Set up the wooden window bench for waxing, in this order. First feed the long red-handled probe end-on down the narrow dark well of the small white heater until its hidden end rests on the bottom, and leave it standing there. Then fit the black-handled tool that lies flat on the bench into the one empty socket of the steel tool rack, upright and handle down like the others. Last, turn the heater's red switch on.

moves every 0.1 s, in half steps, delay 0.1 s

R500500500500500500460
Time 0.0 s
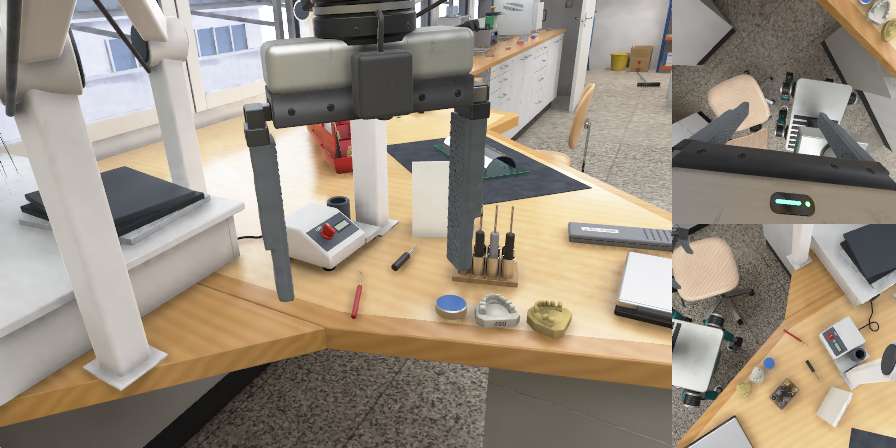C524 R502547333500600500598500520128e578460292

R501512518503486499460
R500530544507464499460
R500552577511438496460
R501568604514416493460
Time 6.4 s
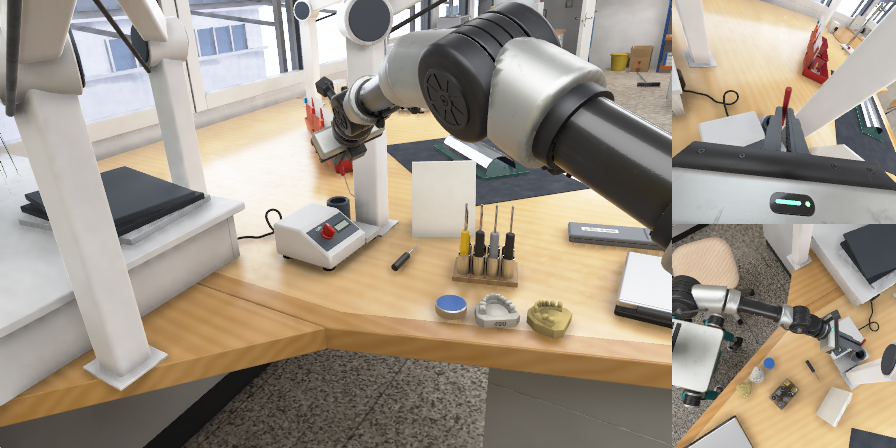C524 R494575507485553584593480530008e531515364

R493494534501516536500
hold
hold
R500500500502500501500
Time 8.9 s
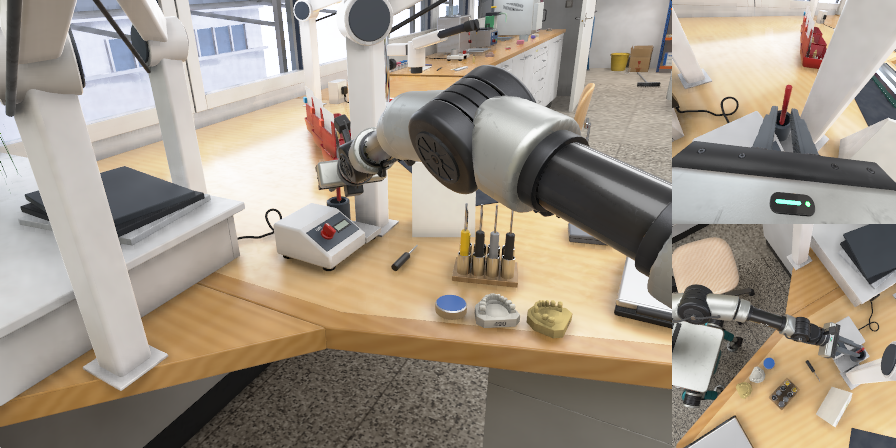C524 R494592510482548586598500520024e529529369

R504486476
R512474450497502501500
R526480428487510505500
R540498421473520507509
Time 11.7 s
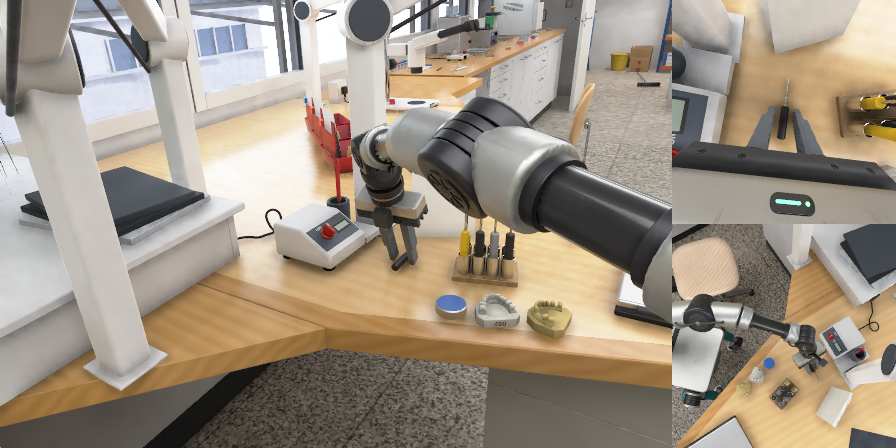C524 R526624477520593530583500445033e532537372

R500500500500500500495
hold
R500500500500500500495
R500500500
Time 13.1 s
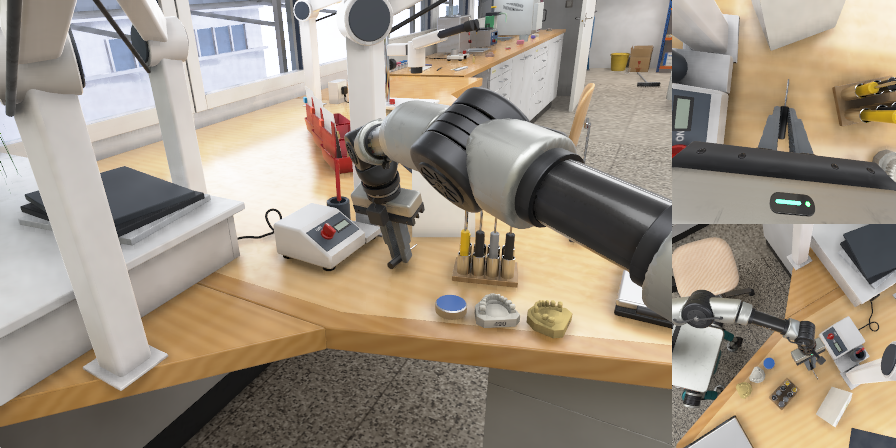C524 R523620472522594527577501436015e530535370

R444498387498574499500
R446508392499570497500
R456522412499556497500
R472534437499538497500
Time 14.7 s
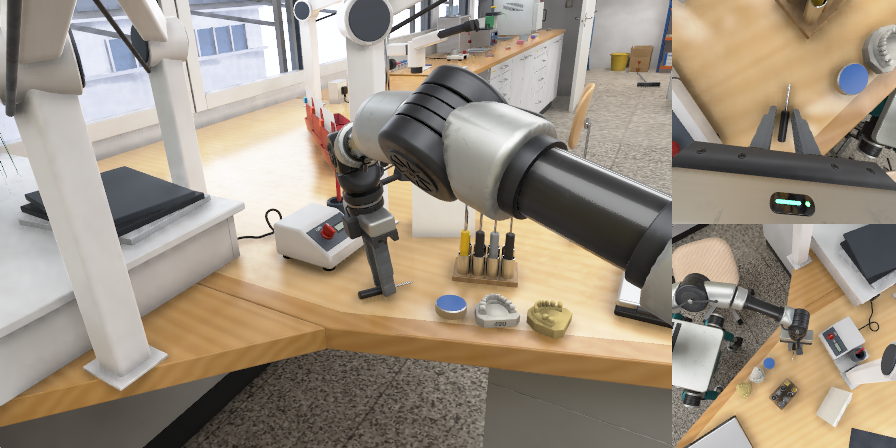C524 R514624449513599504532500405029e521528363

R523502508481500557500
R523502508482500555500
R520504509483500547500
R515502507487500538500
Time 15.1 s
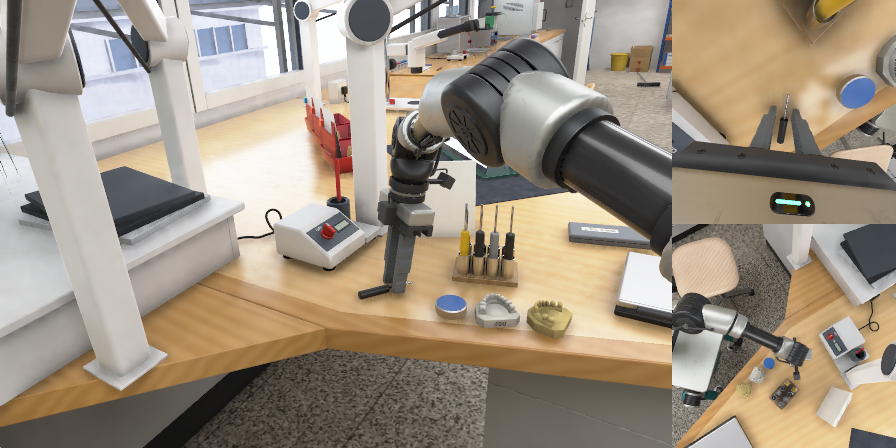C524 R518624450481598493533500405029e538524372

hold
R504500502497500512500
hold
hold
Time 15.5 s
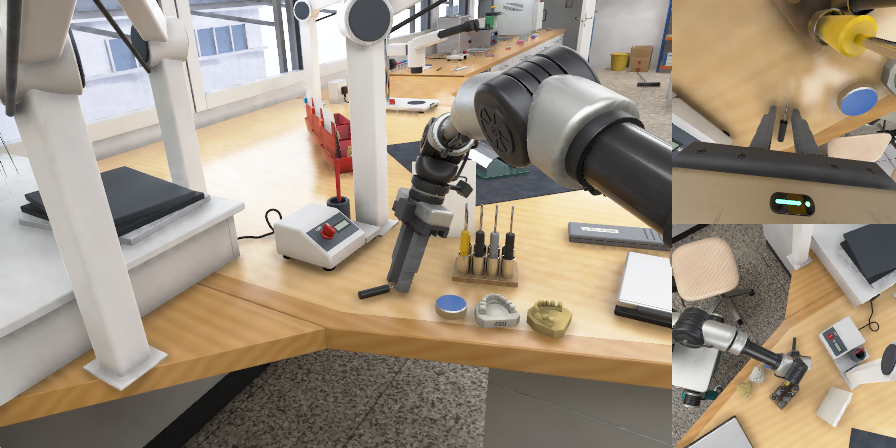C524 R519624451468594489533500406029e547526376

hold
hold
R500500500500500500495
hold
R500500500500500500495
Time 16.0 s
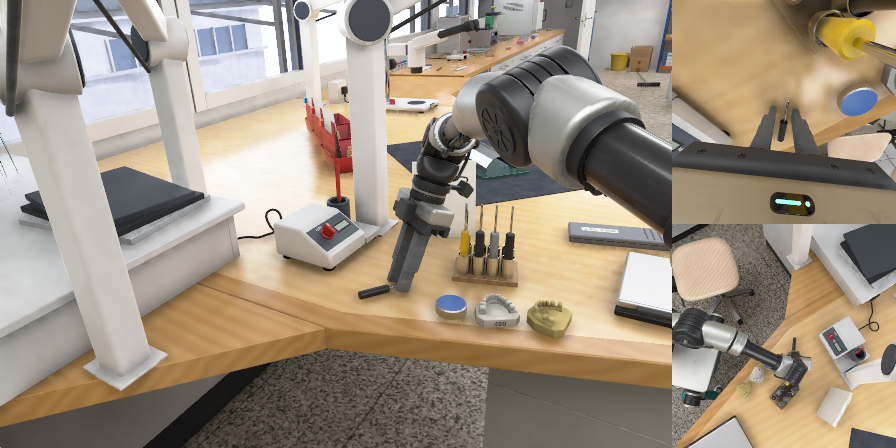C524 R519624451467594489533500406024e548527376

hold
R500500500500500500495
hold
R500500500500500500496
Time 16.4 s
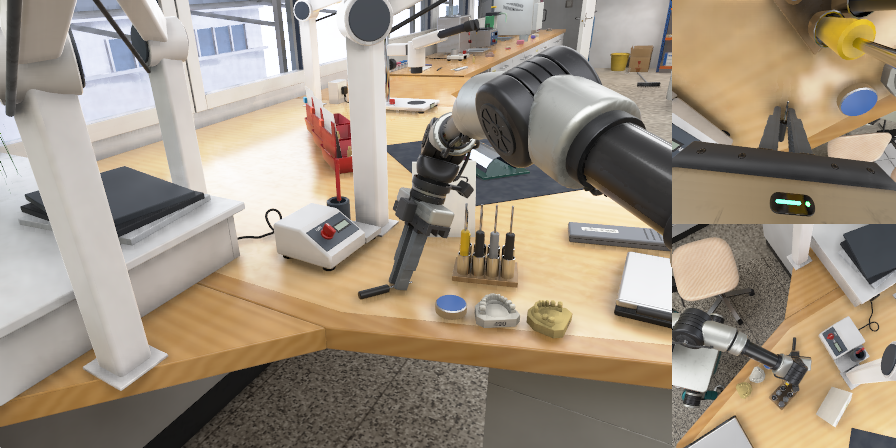C524 R519624451467594489533500406014e548527377

hold
R500500500500500500497
hold
R500500500500500500497
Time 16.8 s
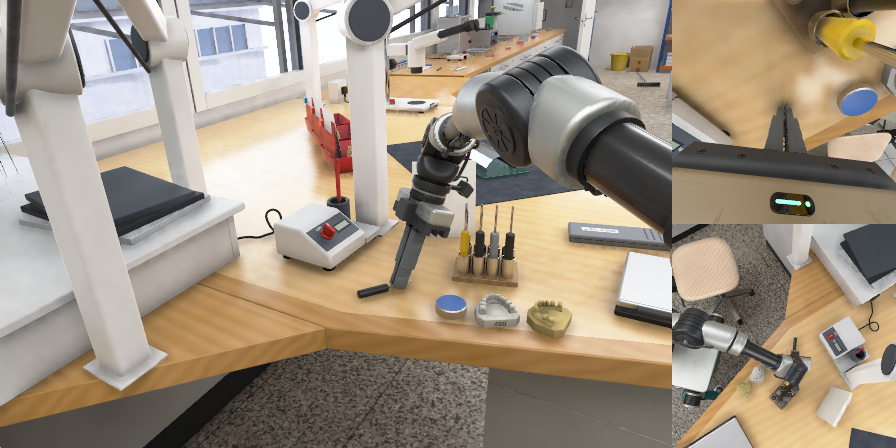C524 R519624451467594489533500406003e548527377

hold
R503484499502498501500
R506456496503494503505
R518420490511484509500
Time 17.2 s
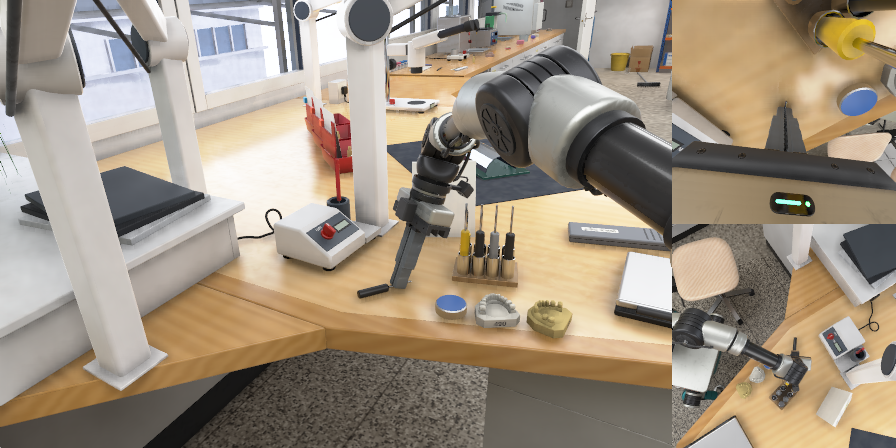C524 R519624451467594489533500406002e548526376

R534392478521466521500e529390465
R551374470532452530500
R560368464541444536500
R566370466547442537500
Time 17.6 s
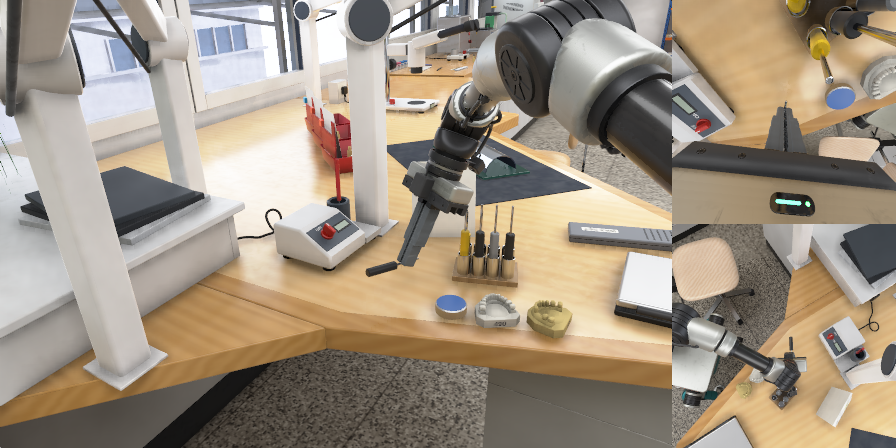C524 R524608448460591493547514413003e552510371

R569378468552440535500
R575390475558440533500
R581406482562442533500
R586424490565444532500
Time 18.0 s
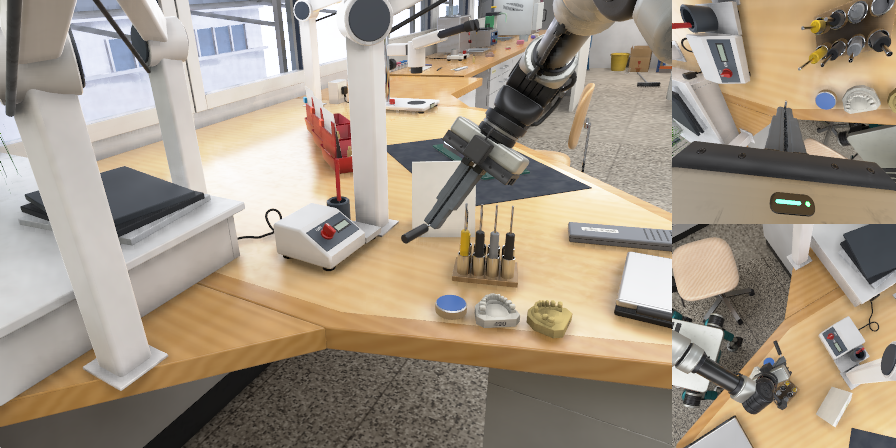C524 R535587443443582503566548442003e567491362

R589442498567448531500
R592460506571452528500
R595474512574454525500e589520507
R601488519579458525500e590536514
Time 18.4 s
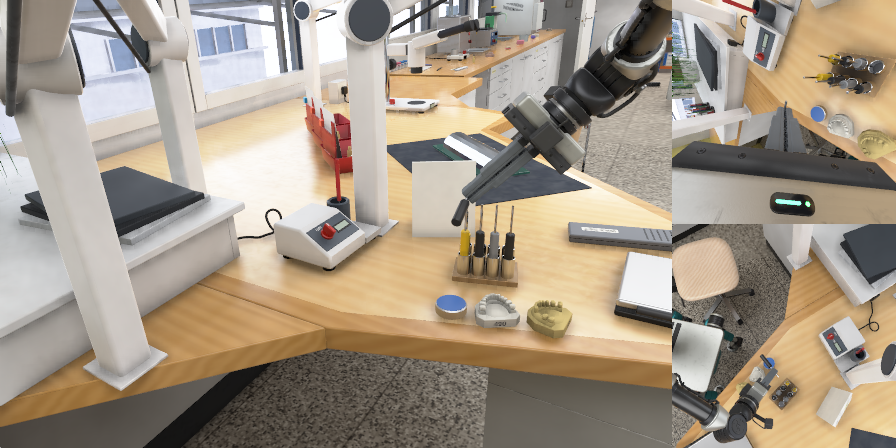C524 R550576442427567512566574487003e583487358

R603498525580462521500
R604506527583466520500
R604506527586470519500
R604508527587476517500
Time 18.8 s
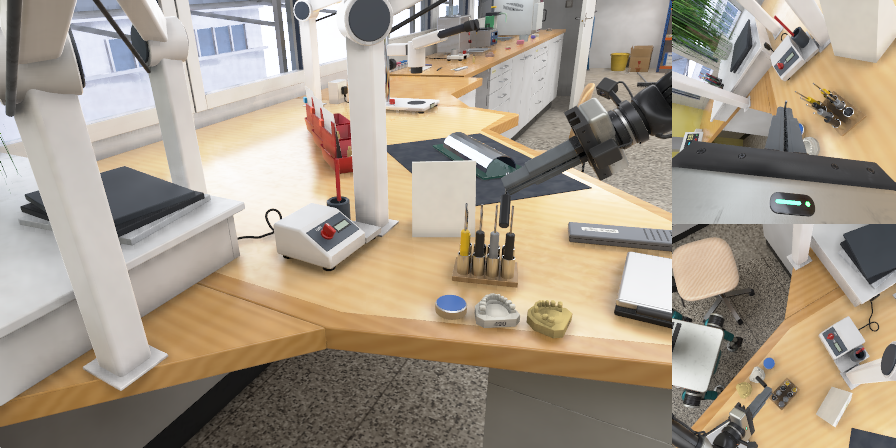C524 R567575445416550521554576537003e599494361

R606508528587480515500
R594512529588484514500
R576520532591488513500
R534538535585492510500
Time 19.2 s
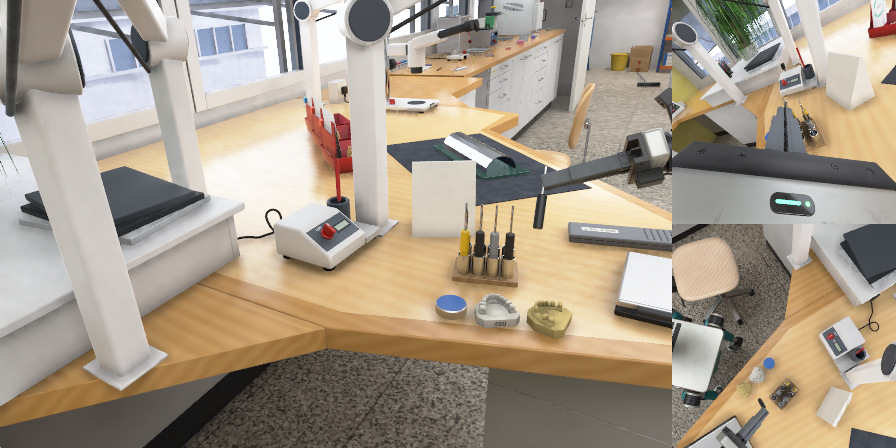C524 R584576450409529528540551576003e616509363

R480558539577498509500
R443568538563500507500
R431564532548502506500
R448546523531502503500
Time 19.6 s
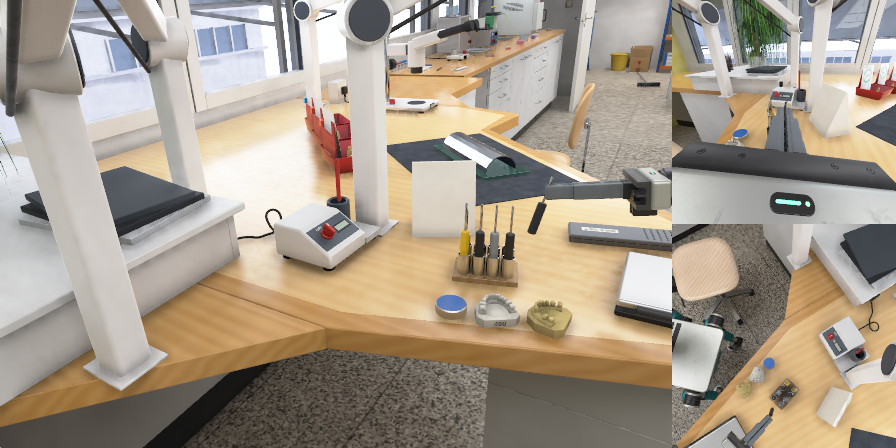C524 R585584456406509534535513593003e623526367

R470526513
hold
R497502501
hold
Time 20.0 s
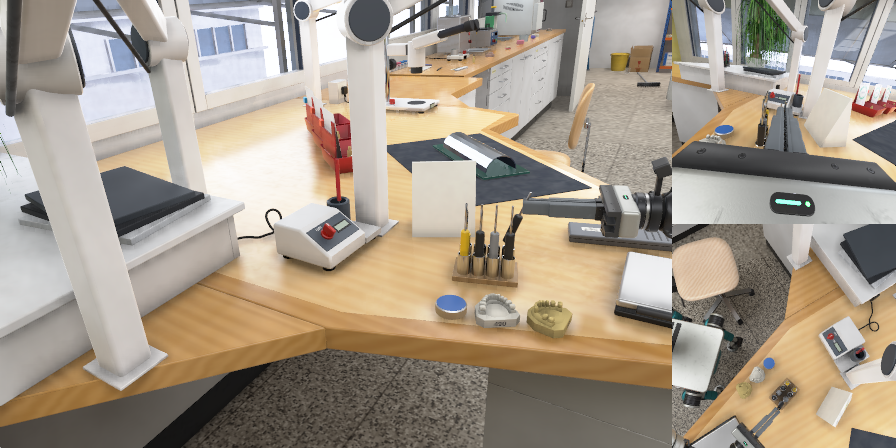C524 R579590459406503535535500594003e622533369

hold
R501506498
R502510496499500497500
R502514496
